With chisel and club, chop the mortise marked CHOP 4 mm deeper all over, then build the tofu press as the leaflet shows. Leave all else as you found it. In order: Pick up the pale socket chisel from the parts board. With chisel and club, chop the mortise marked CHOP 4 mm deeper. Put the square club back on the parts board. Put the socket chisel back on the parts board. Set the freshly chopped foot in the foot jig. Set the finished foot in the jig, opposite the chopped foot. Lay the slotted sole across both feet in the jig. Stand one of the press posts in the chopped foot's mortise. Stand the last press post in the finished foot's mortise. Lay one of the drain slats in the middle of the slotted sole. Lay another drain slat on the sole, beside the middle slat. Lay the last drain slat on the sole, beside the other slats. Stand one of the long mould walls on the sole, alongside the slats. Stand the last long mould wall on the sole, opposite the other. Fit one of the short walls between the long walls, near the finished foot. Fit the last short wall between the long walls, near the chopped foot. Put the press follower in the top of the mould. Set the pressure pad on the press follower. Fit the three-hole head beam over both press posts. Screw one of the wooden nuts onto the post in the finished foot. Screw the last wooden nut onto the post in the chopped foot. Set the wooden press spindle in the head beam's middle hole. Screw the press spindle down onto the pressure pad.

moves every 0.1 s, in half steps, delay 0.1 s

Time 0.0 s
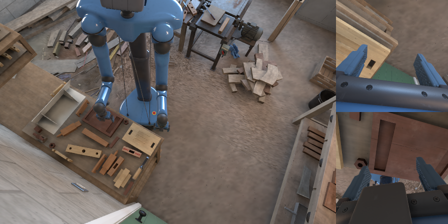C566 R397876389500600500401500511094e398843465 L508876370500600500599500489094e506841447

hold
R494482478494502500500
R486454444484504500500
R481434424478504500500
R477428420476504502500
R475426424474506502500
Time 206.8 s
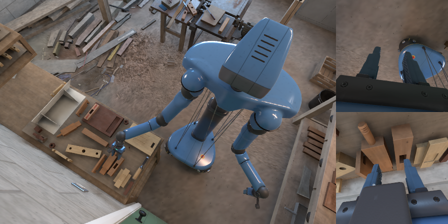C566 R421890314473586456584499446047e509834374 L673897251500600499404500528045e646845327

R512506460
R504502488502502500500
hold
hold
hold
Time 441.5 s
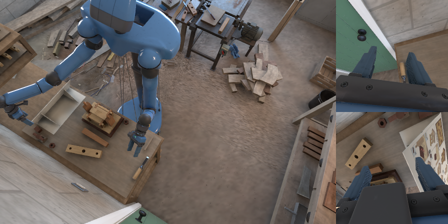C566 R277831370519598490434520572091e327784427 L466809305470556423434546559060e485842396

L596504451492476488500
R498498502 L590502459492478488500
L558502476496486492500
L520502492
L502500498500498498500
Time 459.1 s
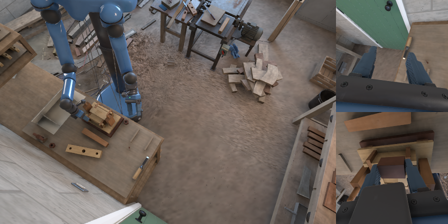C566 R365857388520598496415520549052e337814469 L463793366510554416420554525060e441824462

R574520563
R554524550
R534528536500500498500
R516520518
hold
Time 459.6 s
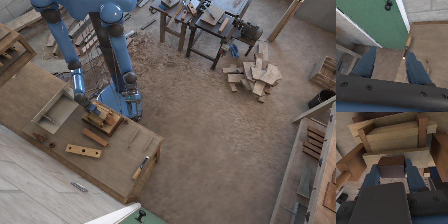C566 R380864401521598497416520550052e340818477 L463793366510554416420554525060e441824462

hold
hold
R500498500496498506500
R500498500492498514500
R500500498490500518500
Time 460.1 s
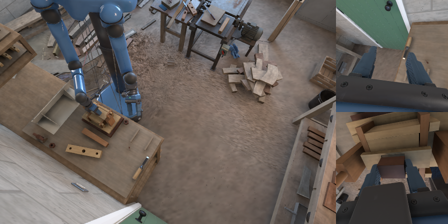C566 R380864401519598495415519548052e341819478 L463793366510554416420554525060e441824462

R500500498490500516500
R500504500494500510500
R500508500
R500506498
R502502498498500496500
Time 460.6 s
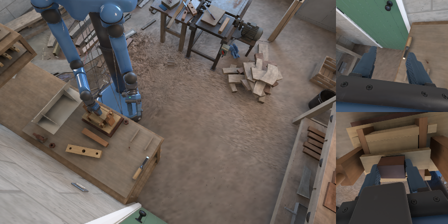C566 R380865401509599489413513548052e343819479 L463793366510554416420554525060e441824462

R502502500494500492500
R500502504492500488500
R500500506496500490500
R500500504502500494500
R500502500512500492500
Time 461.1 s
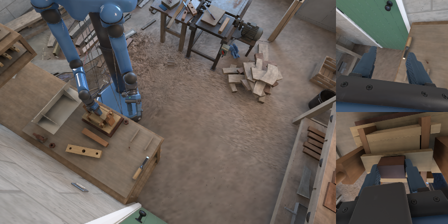C566 R381866401516598486414521547052e341821482 L463793366510554416420554525060e441824462

R498502498520500490500
R498502496514500494500
R498502496
hold
R500500502
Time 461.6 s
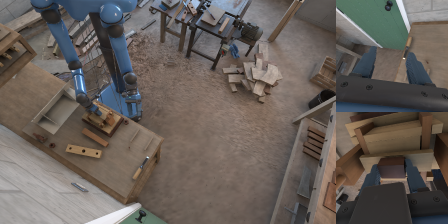C566 R380867400521598496415521549052e340819478 L463793366510554416420554525060e441824462

R500500502
hold
R500500500500500500510
R500500500500500500506
hold
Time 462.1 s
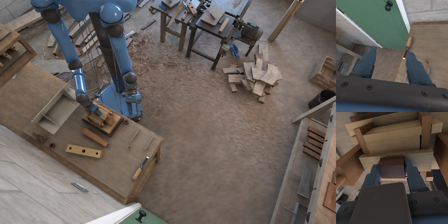C566 R380867401521598495415521549052e340819478 L463792366510554416420554525060e441824462

hold
R500496500
R500488500
R500474500
R500460502502500498500
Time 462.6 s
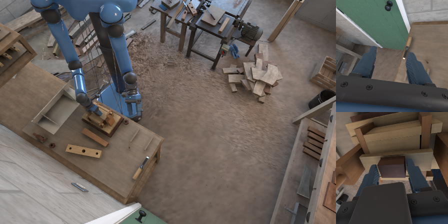C566 R380865401521598495415521549058e340818478 L463793366510554416420554525060e441824462

R500452502504498498500
R500468500
hold
hold
hold
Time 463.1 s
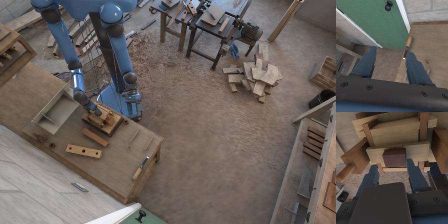C566 R380858401522598497415521549058e341817476 L463793366510554416420554525060e441824462

R462502476500516504528 L500536520510498502500
R422504451500530510500 L498574540518496502500
R406504443502534510500 L496586550520496502500
R402504447502534510500 L494584552522496504500
R400504453500534512500 L492582556524496504500
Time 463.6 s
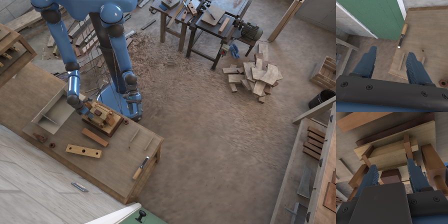C566 R362859390514599494428514568074e336815470 L462810376511566426418548530060e437828473

R402504457500534512500 L492580558522496504500
R400502463500534512500 L492578562522496504500
R398500469500534512500 L492576564522496502500
R396500473502532512500 L490572566522496502500
R402500475502530510500 L488566564522496502500
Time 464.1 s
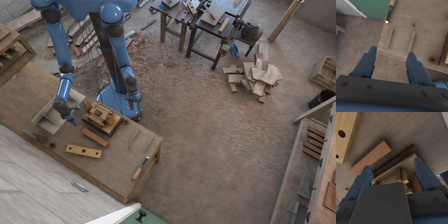C566 R337860380502600492450508586086e330812465 L460829391511579440415540536060e432830486

R440500486500518506500 L492540540514498502500
R480500496
hold
R502498502500500502500
R502498502
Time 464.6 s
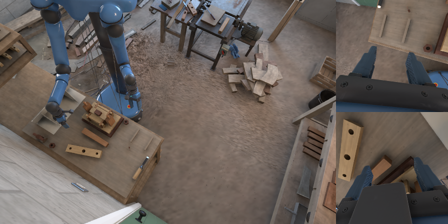C566 R326860378498600493459506591086e326809462 L459836398511584446414535538060e430831493

hold
R500500500
hold
L500498500
hold
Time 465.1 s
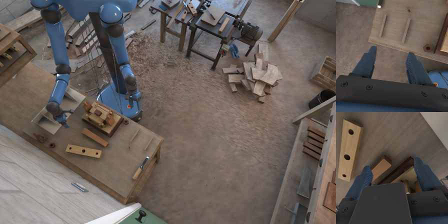C566 R326860378497600493459505591086e326809462 L459836398511584446414535538060e430831493

hold
hold
hold
B501502500
B503509500
B505518500
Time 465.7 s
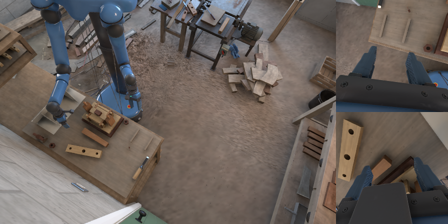C566 R326860378497600493459505591086e327809461 L459836398511584446414536538060e431831492

B508528500
B510537501
B513545501
B515551500
B516556500
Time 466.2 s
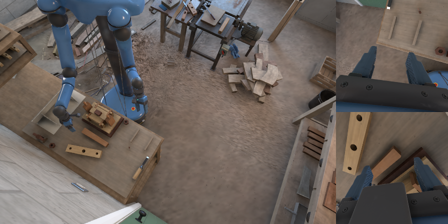C566 R344860368497600493459506591086e347809450 L477836388511584446414536537060e450831481

B517560500
B518563500
B519565500
B519565501
B518563501
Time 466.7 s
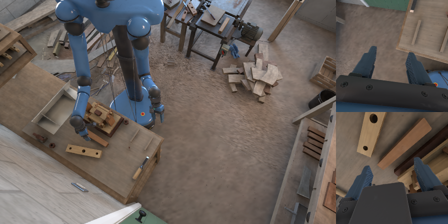C566 R371860352497600493459505591086e371809435 L504836372511584446414536537060e475831467

B517561501
B516556500
B515550500
B513543500
B510536500
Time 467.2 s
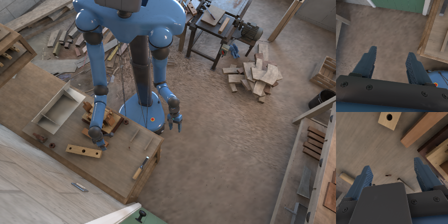C566 R404860333497600493459505591086e405809416 L536837354511584447414535537060e508831448

B508528500
B505519500
B502509500
hold
hold
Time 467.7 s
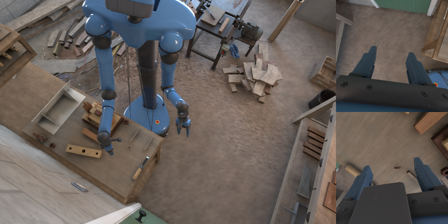C566 R414860328497600493459505591086e413809412 L547837348511584447414535537060e516831443

hold
hold
hold
hold
hold
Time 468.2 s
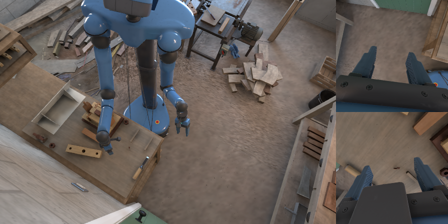C566 R413860328497600493459505591086e412809412 L546836349511584446414535537060e516831443

hold
hold
R458498496500512504500
R422498489500524508500
R406498489502528508500
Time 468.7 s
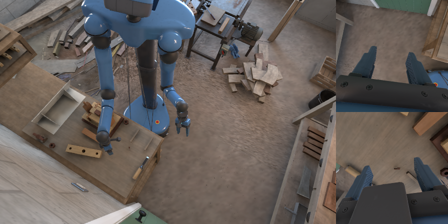C566 R407860328495600493465505593086e410808411 L546836349511584446414535537060e516831443

R406498491502528508500
R406498497500528510500
R406496501500528510500
R408494507502526510500
R408494509502526510500
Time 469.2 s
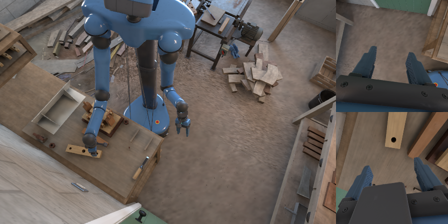C566 R381859326485599497490501600086e401804407 L546836349511584446414535537060e516831443

R408494511500526510500
R408494513502526510500
R410494517502526510500
R416494519502524510500
R450496514500514506500
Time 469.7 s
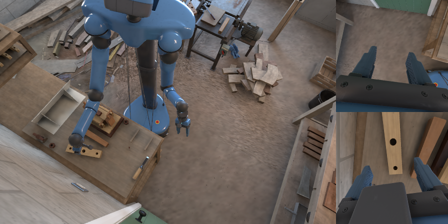C566 R358858330477597503513500599086e393800405 L546836349511584446414535537060e516831443

R484496504
R500500502500500502500
R502498500
hold
hold
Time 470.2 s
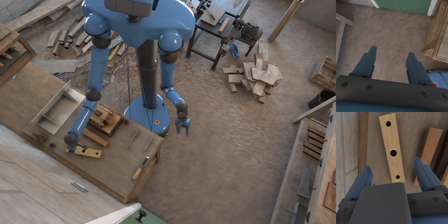C566 R352857332475597505519500598086e391800405 L546836349511584446414535537060e516831443

hold
R500504500 L500502500
R500512500e500512500 L500512500e500512500
R500524500e500528500 L500526502e500528500
R500538500e500540500 L500538502e500540500
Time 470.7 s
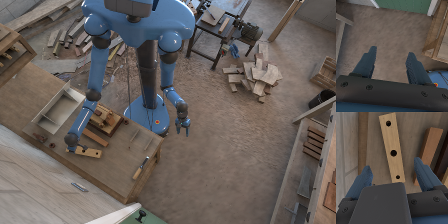C566 R352860331475597505519500598086e391802405 L546838349511584446414535537060e516833444

R500548500e500542500 L500546500e498542502
R500554500e500542500 L500554498e498542506
R500548500e500540500 L500548500e498540504
R500540502e500540500 L500540502e500540502
R500536502e500540500 L500536502e500540500
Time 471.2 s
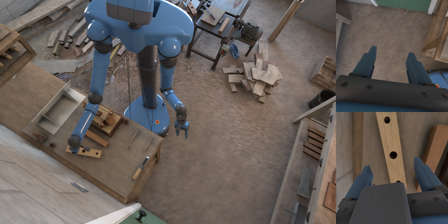C566 R352873331475597505519500598086e391814405 L546851349511584446414535537060e516845445

R500538502e500540500 L500538500e500540500
R500538500e500540500 L500538500e500540500
R500538500e500540500 L500538500e500540498
R500538500e500540500 L500538500e500540498
R500538500e500540500 L500538500e500540498
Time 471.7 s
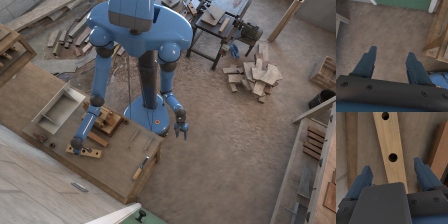C566 R352883331475597505519500598086e391825405 L546862349511584446414535537060e516856444

R500538500e500540500 L500538500e500540498
R502534500e500540500 L500534500e502540496
R502524500e500538500 L500524500e502538492
R500512500e500522500 L500512502e502522494
L500502502
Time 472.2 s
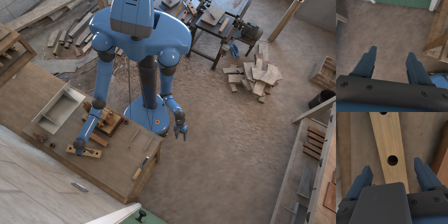C566 R352892331475597505519500598086e391834405 L546871349511584446414535537060e516865443

hold
hold
hold
R494524502
R490548502
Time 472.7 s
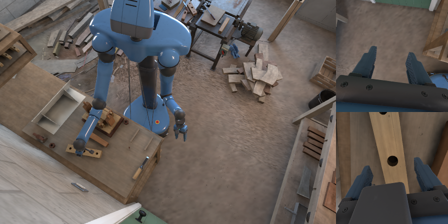C566 R352893331474597505519500598086e390834405 L546871349511584446414535537060e516865443

R490552502
R494542500 L500500500
R498534502
R500530502
R500518500
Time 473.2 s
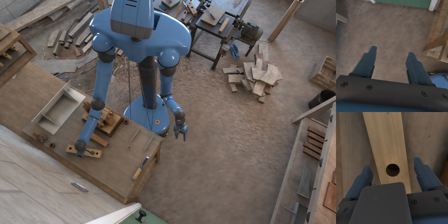C566 R350905332475597505519500598086e389832403 L546871349511584446414535537060e516865443

hold
R500500500
R500500500500500500460
R500500500500500500460
R502498500500500500460
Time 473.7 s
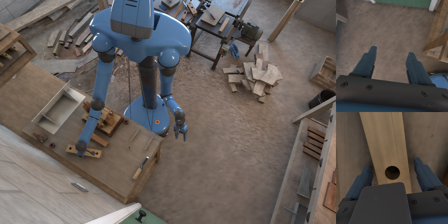C566 R350907332475597505519500598086e389831403 L546871349511584446414535537060e516865443

hold
R500500500500500500460
R500500502500500500460
R500498500500500500490
R500490500500500500490
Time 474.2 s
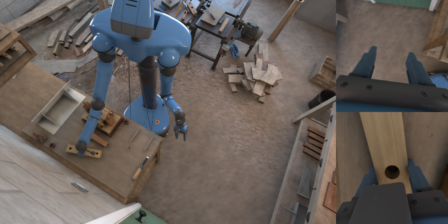C566 R350906332475597505519500598060e389831403 L546871349511584446414535537060e516865443

R500478500500500500490
R500460500
R500450502
R500462502
R500484500
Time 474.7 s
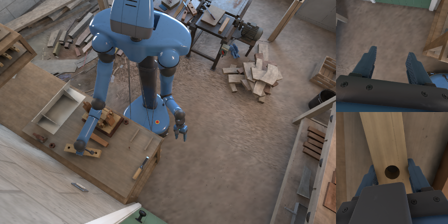C566 R350898332475597505519500598060e390834405 L546871349511584446414535537060e516865443

R500496500
hold
R494492500
R466468498498500500500
R434442498496502500500
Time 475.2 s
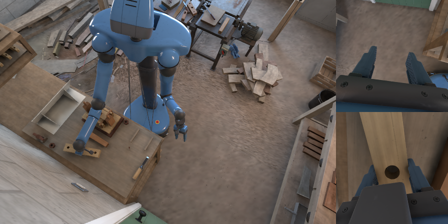C566 R347895332475597505519500598060e388833404 L546871349511584446414535537060e516865443

R418432497494504502500
R418432501496504502500
R418430507496504502500
R420430511496504502500
R422432513496502504500
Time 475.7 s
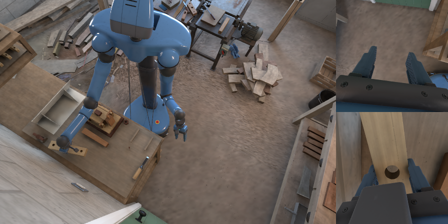C566 R324878333474596501522505597060e376825403 L545871349511584446414535537060e516865443

R422430517496502504500
R422430521496504504500
R422430525496504504500
R424430529496504504500
R426430533496502504500
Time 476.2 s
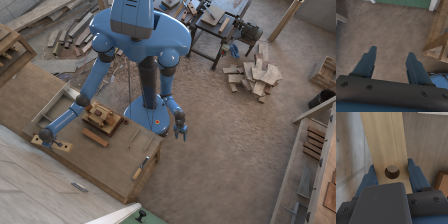C566 R303859339471596498525509596060e365817404 L545871349511584446414535537060e516865443

R428430536496502504500
R430428538496504504500
R432430542498504504500
R434430546498502506500
R436430548498502506500
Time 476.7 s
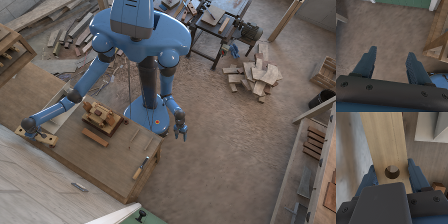C566 R285843348468595497527512596060e356810407 L545871349511584446414535537060e516865443

R440434546498504504500
R464458530
R490484510500500502500
R502496500
hold
